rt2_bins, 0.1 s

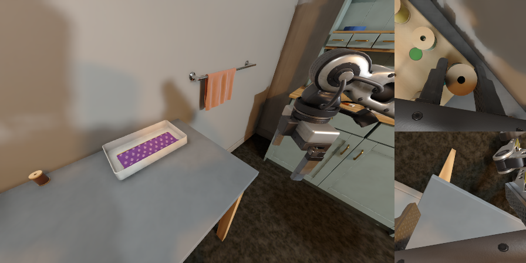R 330 -275 162, 0 0 -100, -97 23 0, 108. L 362 620 105, 14 40 -91, 95 -33 0, 32. Base. Camera 126 -12 421, 79 -11 -60, -14 -99 0

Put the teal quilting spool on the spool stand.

0 128 128 128 128 128 128 5 128 129 123 128 128 128 190 128 128 128
